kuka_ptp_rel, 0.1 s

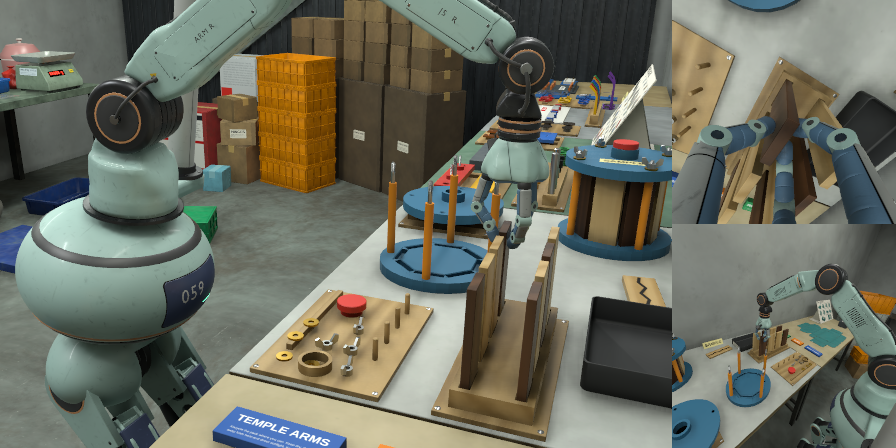R joints -9 37 77 -2 59 9, 570 88 156, 0 0 -100, 100 0 0, 16, tips 0 -18 147, 12 7 147, -14 9 147. Torso joints 271. Base. Camera 698 -905 516, -36 87 -33, 92 38 0

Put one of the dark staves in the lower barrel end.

GRIP(0.0)
SET_thumb({thumb_x 0.0, thumb_y 13.7, thumb_z -7.1})
SET_index({index_x -16.9, index_y -9.6, index_z -11.1})
SET_middle({middle_x 16.9, middle_y -9.0, middle_z -10.4})
